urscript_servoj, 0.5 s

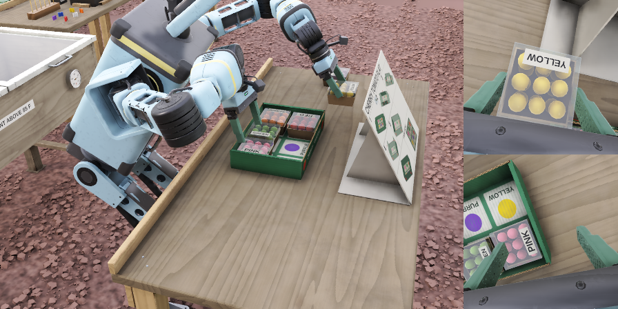R joints 143 50 -88 138 -84 94 -77, 393 -193 950, 27 -5 -96, -27 -96 -2, 95. L joints 142 39 -106 104 -107 66 -116, 630 170 928, 56 -6 -83, -11 -99 0, 88. Torso joints 313. Base. Camera 644 -1392 1636, -21 82 -53, 97 22 -4
servoj([2.5044, 0.8751, -1.5377, 2.4070, -1.4660, 1.6462, -1.3406]) # right
rq_move(35) # right
servoj([2.4848, 0.6771, -1.8476, 1.8069, -1.8645, 1.1500, -2.0226]) # left
rq_move(51) # left
set_torso([0.313])
set_base([0.000, 0.000, 0.0000])

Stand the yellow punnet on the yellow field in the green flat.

servoj([2.5254, 1.2164, -1.5192, 2.2561, -1.2857, 1.7753, -1.7080]) # right
servoj([2.5001, 0.4211, -1.8071, 1.8842, -1.8888, 1.2648, -1.7159]) # left
rq_move(57) # left
set_base([0.000, 0.000, 0.0003])
